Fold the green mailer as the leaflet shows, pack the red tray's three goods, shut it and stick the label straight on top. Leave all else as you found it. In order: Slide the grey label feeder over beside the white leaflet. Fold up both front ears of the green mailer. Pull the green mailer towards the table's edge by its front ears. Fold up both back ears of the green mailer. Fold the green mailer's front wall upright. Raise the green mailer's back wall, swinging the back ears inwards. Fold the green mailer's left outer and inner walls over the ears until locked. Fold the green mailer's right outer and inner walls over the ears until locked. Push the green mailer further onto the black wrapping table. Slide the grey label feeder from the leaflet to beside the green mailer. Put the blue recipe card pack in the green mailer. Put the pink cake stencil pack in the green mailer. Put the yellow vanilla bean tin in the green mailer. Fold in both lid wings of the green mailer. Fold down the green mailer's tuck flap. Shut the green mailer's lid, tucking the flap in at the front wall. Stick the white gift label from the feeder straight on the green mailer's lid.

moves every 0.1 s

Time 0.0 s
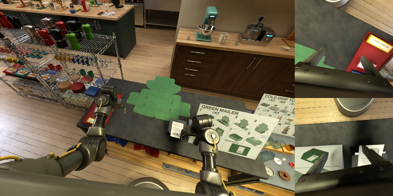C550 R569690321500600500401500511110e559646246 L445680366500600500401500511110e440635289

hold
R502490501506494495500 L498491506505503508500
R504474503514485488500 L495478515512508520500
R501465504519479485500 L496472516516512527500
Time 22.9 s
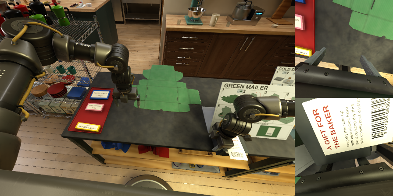C550 R589661303500600500491500400060e638560288 L474633345500600500599500489106e420540334

R533501497
R533501496
R533501496
R533500496
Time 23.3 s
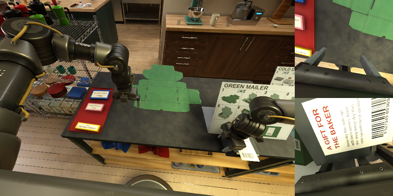C550 R601661301500600499491499400060e645559278 L474633345500600500599500489106e420540334

R530500497
R521500498
R508497499
R494480501
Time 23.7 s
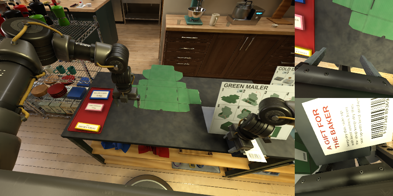C550 R606659300500600499490499400060e648558271 L474633345500600500599500489106e419540334

R483460502501500500500e496477508
R478449503501497500500e494469511 Le501500500
R476450505500492500540
R469466510499481500540
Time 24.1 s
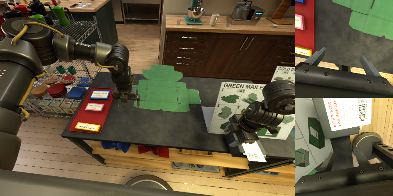C550 R597639303500600501499501400068e646547276 L474633345500600500599500489106e420540335

R462484515499471500540
R457494518499466500531
R457498519500466500500
R458499517500466500500e463496537
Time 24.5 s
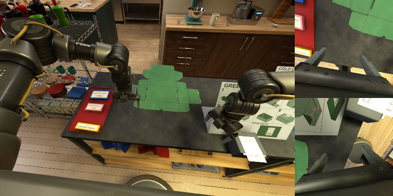C550 R579637310500600500547500412106e633544292 L474633345500600500599500489106e419540334

R459498515500467501500e464494532
R466499513500472501500
R473499512501477500500
R482500508500484500500
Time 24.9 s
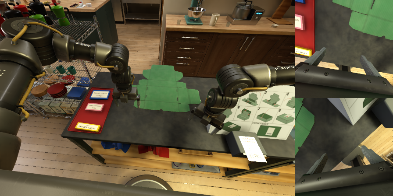C550 R565636316500600500578500437106e620542304 L474633345500600500599500489106e419540334

R488500505500491500500
R495500501500496501500
R499499500
hold
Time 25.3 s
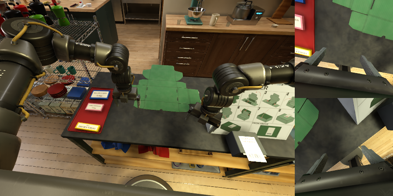C550 R563636317500600500581500442106e617542306 L474633345500600500599500489106e419540334

R500500500
R499502504500499500500 L501502503
R498509522501494500500 L508513517500500499500
R497516542501488501500 L516526533500500498500
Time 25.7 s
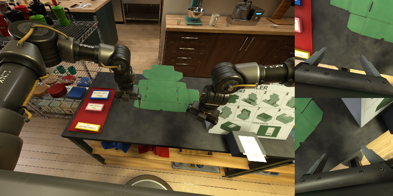C550 R563639324499600500585501447106e616544307 L476637351501600500599499489106e421542335

R497521552501485502500 L519533541500501497500
R497522554501484502500e481511512 L520533542500501497500
R497521552501484502500e478511513 L519531540500500497500
R496519551502485502500e475511514 L517530536500500497500
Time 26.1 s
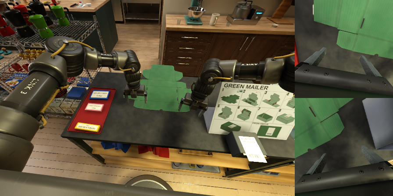C550 R561648346496600500595504468106e608549312 L485651367505600498599495489106e434553336

R496519550502485502500 L513528527
R496520548502485502500 L509526518501500498500
R497522538501489502500 L504521510
R498522525501493501500 L501514503
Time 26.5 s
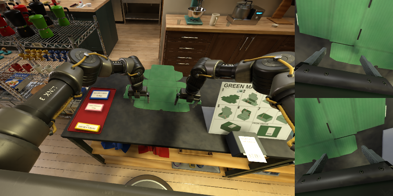C550 R560657364493600500599507486106e594556317 L488661374507600498599493489106e445562335

R499518512
R500513503 L500501499
R500510499 L501503500
R501508500 L501507500
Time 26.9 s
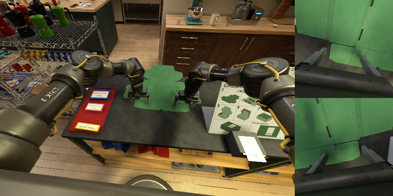C550 R560663366493600501599507488106e590561319 L488663374507600499599493489106e445564335

R500507501 L500507500
R500506500 L499506500
R499505500
hold
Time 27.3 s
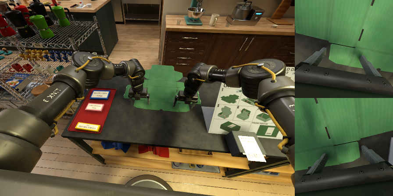C550 R560664367494600501599506488106e589563319 L488664375506600500599494489106e446565336

hold
R498502500 L503503500
R496500500 L506501499
R494500500 L508500499
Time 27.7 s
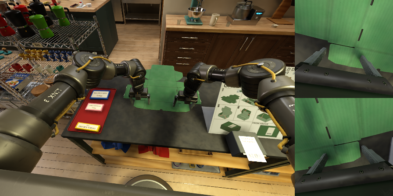C550 R560664366494600501599506488107e589562319 L489664374506600499599494489106e448565335

R493500500500500501500 L509500499500500499500
R495503500500499499500 L507504499500500501500
R498506500500500497500 L503506499500500503500
R498506501500500497500 L502506499500501502500
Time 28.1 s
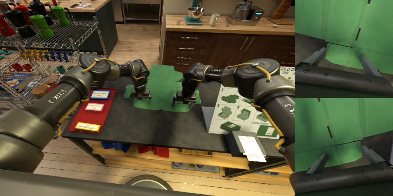C550 R559665367498600501599502488107e586563320 L491664375502600500599498489106e452566335

hold
R498505500500500501495 L502505499500500499495
hold
L502505499499500500500
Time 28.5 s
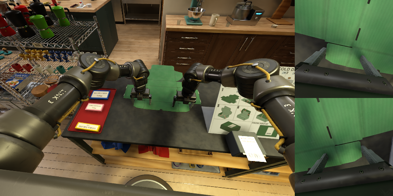C550 R559665367498600501599502488103e586563320 L490664375502600501599498489105e452566335

hold
L504505499
hold
R497504500499499498500 L504504499500501502500
R497502500498499494500 L504502499500501506500
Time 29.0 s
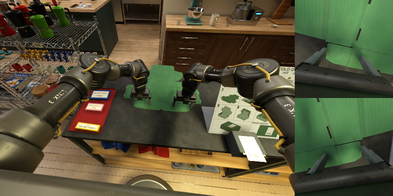C550 R559664367499600501599501488103e585563320 L490664375501600501599499489103e453566335

R497501500498499491500 L504501499500501509500
R497499500498499489500 L504499499501501511500
R496499500498499488500 L504499499501501513500
R496498500498499487500 L505499499501501513500
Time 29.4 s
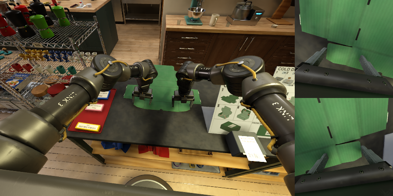C550 R559662367514599499598486488103e575562322 L491662375486599502598514489102e465566331

R496500500499499490500 L505500499501501510500
L504502499
R497504500
hold
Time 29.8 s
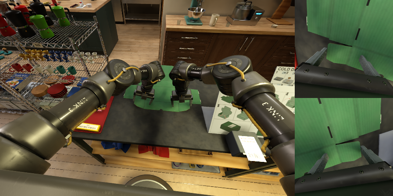C550 R558661367522598498597478488101e568562323 L491661375478597503597522489101e473568328

hold
R503501500500500505500 L497502499498501495500
R509498499500500511476 L492498500498501489477
R516495499501500515500 L484495502498500485500
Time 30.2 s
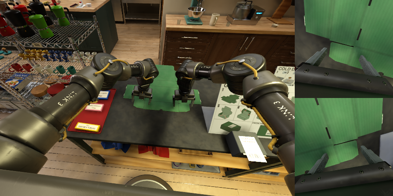C550 R560661366511599499599489488100e576560321 L488661374488599501599512488101e463565331

R519493497502499517460 L481492503498500482460
R518495497502499518462 L481495502498500481460
R515499498502500517500 L484499501498500481462
R508505499501500513500 L489504501498500482500
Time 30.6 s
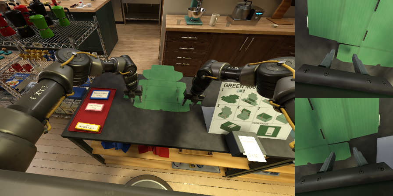C550 R568659365487599502598513488055e599559316 L481659375515599498598485488047e435562336

R501508500501500509500 L494506502499500485500
R497508501 L499507501499500491500
R496506500 L503507499
R494504500 L507503499
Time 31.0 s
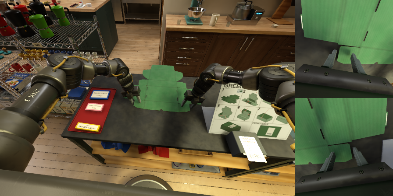C550 R566662365481598502598519489055e602562314 L482662375526597497596474488045e427566335

R493500500 L508500499
R493493501 L507493499
R493486501500500501489 L506486499
R490481501500500504500 L512481498500500497500
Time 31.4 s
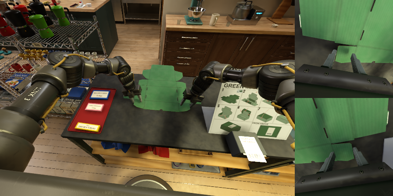C550 R564659365481598502598519488056e601561315 L484658375525597497596475489046e428565335

R485479501501500507500e507488499 L519479497500500495500
R473481503501499511500 L530481496499501493500
R461486504501499514500 L540487495498501492500
R459494505501500513500 L542495496499500491500
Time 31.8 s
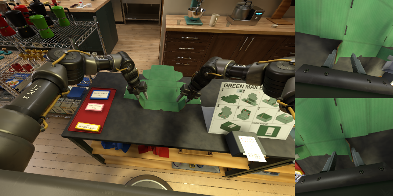C550 R553651367467594504594533489045e603558314 L496651373533594496594467489045e431562336

R462499505501500511500 L539499496499500490500
R466506503501500508500 L534505496499500492500
R472513502501500505500 L527513496
R481517502 L520517498500500498500
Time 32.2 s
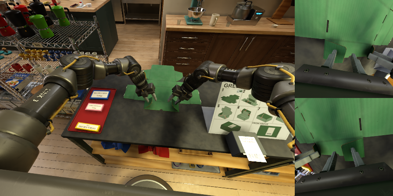C550 R540655368458591505590542490045e598563316 L510655372541591495590458490045e438567335

R488517502 L512517499
R495513501 L505512500
R498508500 L502508499
L500504500
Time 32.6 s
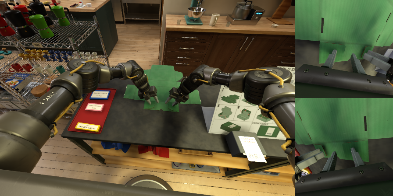C550 R537660369458591505590542490044e595568316 L512659371542591495590458489045e442571334

hold
R500501499
R501499499 L499498500
R507487499499500498500 L493487501500500502500
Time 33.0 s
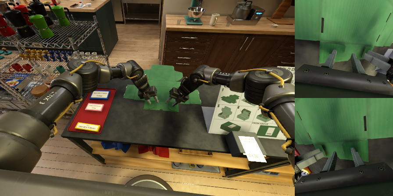C550 R538659368458591505590542490044e595567316 L511659371542591495590458490045e441571334

R515475499499500495500 L485475502501500505500
R526476497499500491500 L474476503501500509500
R533487495499500486500 L467486502501500513500
R531498496498500484500 L470498503501500516500e510481500
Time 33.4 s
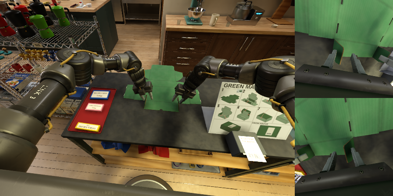C550 R549651367473596504596527489045e598558316 L500651373527596497596472489045e438562336

R523504498498500485500 L477505503502500516500
R512504500499500490500 L488505502501500510500
hold
hold
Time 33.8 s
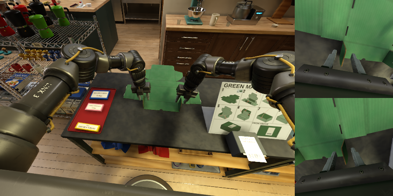C550 R554652367485599502598516489045e594556318 L495652373516599498598484489045e443559336

R499500499
hold
L500500500
R500505500499500495493 L499504500501500505493
R500512499498500487500 L498512499501500513500
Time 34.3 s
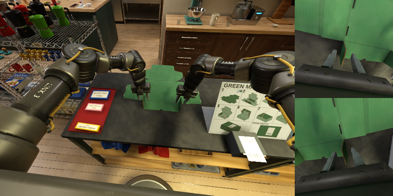C550 R554653367487599502599513488045e592556318 L495653373513599499599487489045e444559336

R500514499499500486479 L499515499501500514479
R500511500500500492500 L500512500501500508500
R500507500500500498460 L500506500501500503473
R500502500500500500460 L500502499
